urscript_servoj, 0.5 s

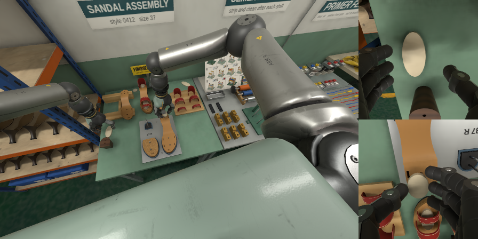R joints 98 18 -113 93 -69 7 81, 529 -73 136, -1 1 -100, 12 99 1, 26, tips 0 -22 145, 23 18 146, 0 21 147, -23 18 147. L joints 94 34 -126 79 -57 8 -149, 592 289 57, 1 1 -100, -27 -96 -2, 66, tips 0 43 145, 23 -41 147, 0 -41 147, -23 -41 147. Torso joints 835. Base. Head -19 58. Camera 122 -21 707, 50 -17 -85, -33 -94 0
servoj([1.7068, 0.3207, -1.9685, 1.6265, -1.1984, 0.1220, 1.4221]) # right
rq_move(203) # right
set_thumb([0.000, -0.022, 0.145]) # right
set_index([0.023, 0.018, 0.146]) # right
set_middle([0.000, 0.021, 0.147]) # right
set_ring([-0.023, 0.018, 0.147]) # right
servoj([1.6470, 0.5921, -2.2071, 1.3821, -0.9949, 0.1440, -2.5924]) # left
rq_move(122) # left
set_thumb([0.000, 0.043, 0.145]) # left
set_index([0.023, -0.041, 0.147]) # left
set_middle([0.000, -0.041, 0.147]) # left
set_ring([-0.023, -0.041, 0.147]) # left
set_torso([0.835])
set_base([0.000, 0.000, 0.0000])
set_head([-0.3343, 1.0130])

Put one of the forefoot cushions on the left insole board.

servoj([1.6925, 0.2864, -1.9764, 1.5705, -1.1828, 0.1298, 1.3866]) # right
rq_move(233) # right
set_thumb([0.000, -0.019, 0.144]) # right
set_middle([0.000, 0.017, 0.146]) # right
servoj([1.6278, 0.5770, -2.2225, 1.3260, -0.9883, 0.1712, -2.6289]) # left
rq_move(121) # left
set_thumb([0.000, 0.044, 0.145]) # left
set_ring([-0.023, -0.042, 0.147]) # left
set_torso([0.836])
